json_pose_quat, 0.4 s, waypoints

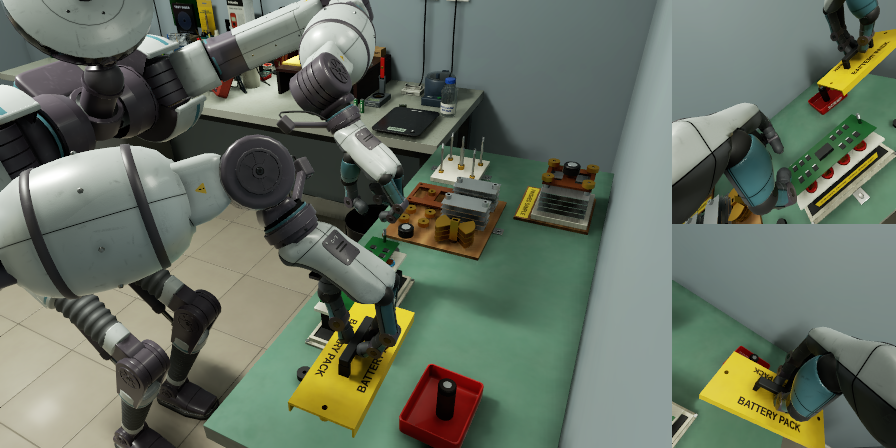R 827 -241 184, 1 0 -100, 100 -3 1, 9, tips 21 39 153, 33 68 155, 9 70 154. L 722 52 169, 4 1 -100, -98 20 -4, 14, tips 24 -34 133, 26 -82 135, 9 -54 93. Base. Camera 1040 -680 674, -40 74 -54, 89 45 -5
{"right": {"position": [0.827, -0.241, 0.184], "rotation": [0.002, 0.716, 0.698, 0.002], "gripper": 0.009, "thumb": [0.021, 0.039, 0.153], "index": [0.033, 0.068, 0.155], "middle": [0.009, 0.070, 0.154]}, "left": {"position": [0.722, 0.052, 0.169], "rotation": [0.019, -0.631, 0.776, -0.010], "gripper": 0.014, "thumb": [0.024, -0.034, 0.133], "index": [0.026, -0.082, 0.135], "middle": [0.009, -0.054, 0.093]}, "base": [0.000, 0.000, 0.000]}

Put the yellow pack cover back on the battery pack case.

{"right": {"position": [0.806, -0.133, 0.191], "rotation": [0.002, 0.716, 0.698, -0.001], "gripper": 0.000, "thumb": [0.022, 0.053, 0.149], "index": [0.032, 0.061, 0.153], "middle": [0.009, 0.064, 0.151]}, "left": {"position": [0.713, 0.155, 0.157], "rotation": [0.003, -0.447, 0.894, 0.000]}}
